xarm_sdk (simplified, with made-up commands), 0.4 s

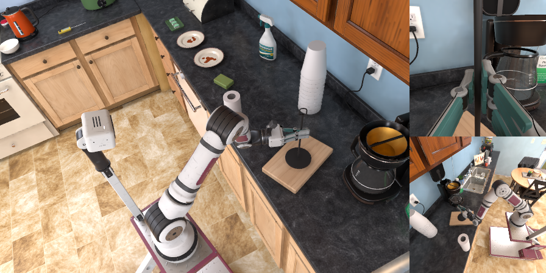R 863 -14 215, 82 -57 0, -57 -82 0, 7. Camera 179 -567 1282, 26 58 -77, 81 -57 -16
arm.set_servo_cartesian([863.1, -14.0, 214.6, -19.3, -89.9, 164.8])
arm.set_gripper_position(48)

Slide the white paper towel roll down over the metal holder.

arm.set_servo_cartesian([855.9, -8.5, 214.4, -62.3, -89.9, 207.8])
arm.set_gripper_position(616)
